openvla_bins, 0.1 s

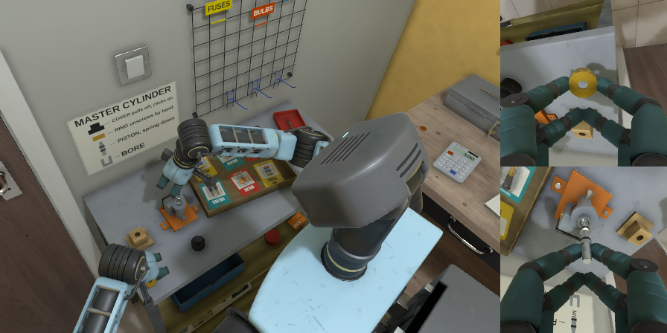R -204 48 968, -39 49 78, -38 69 -62, 3, tips 18 -7 130, 19 13 130, -19 6 130, -19 -5 130. L -250 260 902, -5 35 94, -91 38 -19, 22, tips 18 18 131, 19 -20 131, -19 -6 126, -19 6 126. Base. Camera 933, 8 -64 -76

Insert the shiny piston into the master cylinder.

128 128 128 128 128 128 0 128 128 128 128 128 128 128 128 128 128 128 128 128 128 128 128 128 128 17 128 128 128 128 128 128 128 128 128 128 128 128 128 128 128
